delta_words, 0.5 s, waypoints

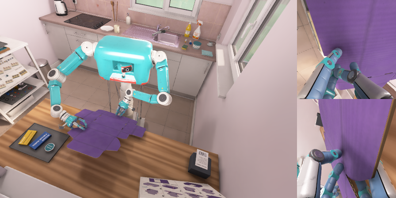R -356 891 534, 85 39 -34, -19 85 49, 18, tips 0 -20 123, 12 0 123, 0 11 123, -16 0 123. L -156 987 749, -44 77 -47, 44 -27 -86, 0, tips 0 -20 112, 20 0 131, 0 -24 130, -18 0 131. Base. Camera 1840, 7 72 69, 100 -10 0

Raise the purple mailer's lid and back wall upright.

R right 0 tipaway 0 close 18t500512495i485500491m500486490r519500491 L right 0 tipaway 0t500497498i500500500m500503499r500500500 B500500500
